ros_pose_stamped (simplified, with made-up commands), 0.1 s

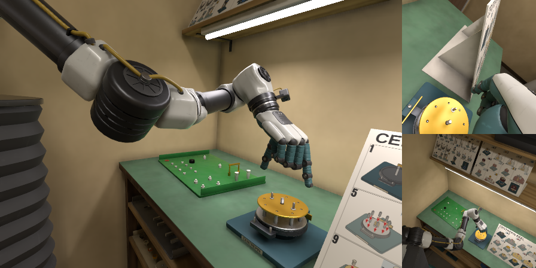R 342 -639 153, 0 0 -100, -51 -86 0, 70, tips 15 -12 123, 15 103 125, 6 43 75, -10 41 66, -21 39 60. Base. Camera -167 -672 323, 89 42 -19, 44 -90 4
pose: {position: {x: 0.3419, y: -0.6388, z: 0.1526}, orientation: {x: -0.964, y: 0.266, z: 0.001, w: 0.000}}
gripper: {position: 0.0704}
thumb: {thumb_x: 0.0147, thumb_y: -0.0123, thumb_z: 0.1227}
index: {index_x: 0.0150, index_y: 0.1029, index_z: 0.1246}
middle: {middle_x: 0.0065, middle_y: 0.0432, middle_z: 0.0745}
ring: {ring_x: -0.0099, ring_y: 0.0407, ring_z: 0.0658}
little: {little_x: -0.0210, little_y: 0.0388, little_z: 0.0599}
base: {forward: 0.0000, left: 0.0000, turn_left: 0.000}

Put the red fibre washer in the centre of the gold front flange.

gripper: {position: 0.0706}
thumb: {thumb_x: 0.0148, thumb_y: -0.0125, thumb_z: 0.1226}
index: {index_x: 0.0149, index_y: 0.1057, index_z: 0.1235}
middle: {middle_x: 0.0065, middle_y: 0.0431, middle_z: 0.0745}
ring: {ring_x: -0.0100, ring_y: 0.0407, ring_z: 0.0659}
little: {little_x: -0.0207, little_y: 0.0388, little_z: 0.0599}
base: {forward: 0.0002, left: -0.0001, turn_left: 0.003}
